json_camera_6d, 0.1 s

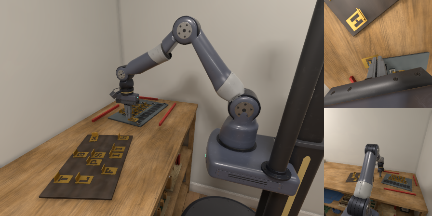R -174 40 923, -1 92 39, -94 -13 30, 2. Base. Camera 468, 1 -92 -39
{"arm": {"position": [-0.174, 0.040, 0.923], "rotation": [-0.331, 0.365, -0.870, -0.944, -0.133, 0.303], "gripper": 0.002}, "base": [0.000, 0.000, 0.000]}

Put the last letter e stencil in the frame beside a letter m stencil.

{"arm": {"position": [-0.166, 0.029, 0.966], "rotation": [-0.404, 0.362, -0.840, -0.915, -0.168, 0.368], "gripper": 0.000}, "base": [0.000, 0.000, 0.000]}
